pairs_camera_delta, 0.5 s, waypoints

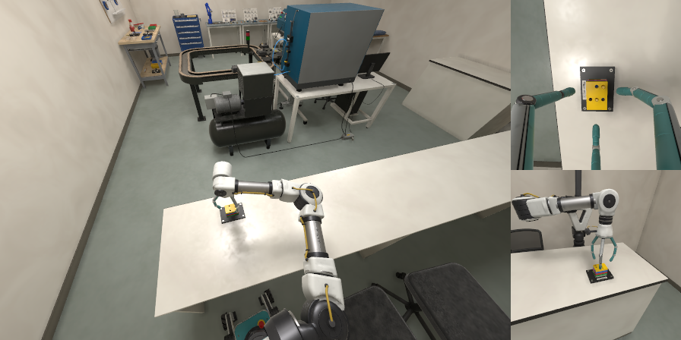R -143 193 941, -2 63 78, -26 75 -61, 93, tips 0 -53 199, 46 26 200, -46 27 200. Camera 944, 0 -65 -76

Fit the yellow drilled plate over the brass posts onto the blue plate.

position x=+2 y=-40 z=-50 rotation rx=+16.5 ry=-8.5 rz=+7.3 thumb thumb_x=+0 thumb_y=+1 thumb_z=+1 index index_x=+0 index_y=+0 index_z=+0 middle middle_x=+0 middle_y=+0 middle_z=+0
